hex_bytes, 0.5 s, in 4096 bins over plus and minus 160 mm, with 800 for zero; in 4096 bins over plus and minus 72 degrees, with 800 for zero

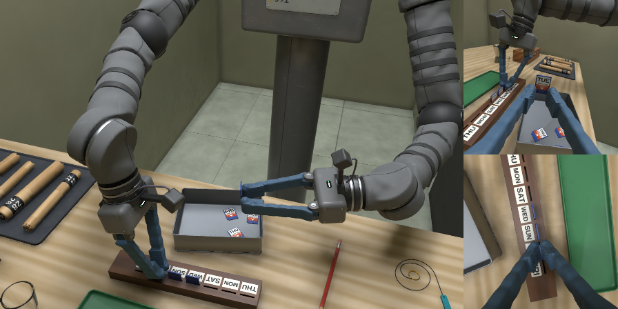R -130 572 418, 22 96 -16, -28 -10 -96, 1. L 31 493 509, -99 12 5, 5 0 100, 18. Camera 613, 0 61 79, 100 0 0

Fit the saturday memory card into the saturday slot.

84F80B6DF8058017F1FFF800800800800800800E1C
